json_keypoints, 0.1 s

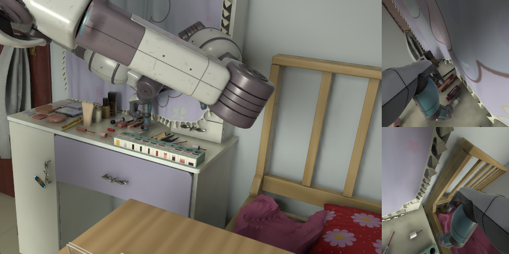R 723 -319 189, -2 6 -100, 70 -71 -6, 44, tips 19 14 150, 21 102 151, 9 54 93. L 774 40 29, 19 6 -98, -33 -94 -12, 43, tips 19 -15 150, 22 -103 151, 9 -55 93. Base. Camera -440 -879 551, 82 46 -33, 51 -86 8
{"right": {"points": [725.6, -326.0, 308.7, 700.4, -296.0, 190.9, 745.0, -341.4, 187.1], "thumb": [19.0, 14.0, 150.4], "index": [21.5, 101.9, 151.4], "middle": [8.6, 54.4, 92.9]}, "left": {"points": [751.7, 32.6, 147.1, 763.7, 10.0, 25.7, 784.6, 69.3, 33.2], "thumb": [18.7, -14.9, 149.6], "index": [21.6, -102.6, 151.2], "middle": [8.6, -54.7, 93.2]}, "base": [0.0, 0.0, 0.000]}

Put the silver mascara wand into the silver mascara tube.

{"right": {"points": [725.6, -326.0, 308.8, 700.3, -295.9, 191.0, 745.3, -341.6, 187.2], "thumb": [18.9, 14.0, 150.3], "index": [21.4, 101.8, 151.4], "middle": [8.6, 53.6, 93.0]}, "left": {"points": [751.8, 32.0, 151.9, 764.0, 10.1, 30.5, 784.4, 68.1, 37.9], "thumb": [18.7, -16.4, 148.6], "index": [21.6, -102.8, 151.2], "middle": [8.6, -54.2, 93.1]}, "base": [0.1, 0.1, 0.000]}
